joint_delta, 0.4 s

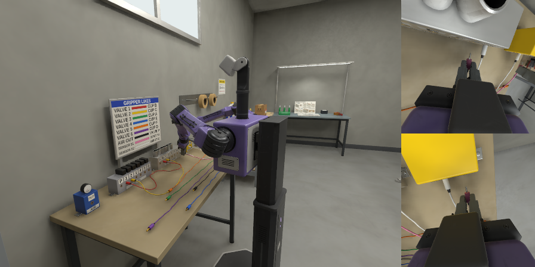R joints 117 48 42 76 -47 -69 26, 618 -378 55, 18 4 -98, 16 -99 -1, 10. L joints 115 -13 45 68 -43 -38 90, 578 -149 53, 33 -32 -89, 18 -90 39, 10. Torso joints 727. Base. Camera -344 952 521, 55 -80 -22, -83 -56 -2

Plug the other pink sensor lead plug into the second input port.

R483483507475506507482490 L478507504481488504477490
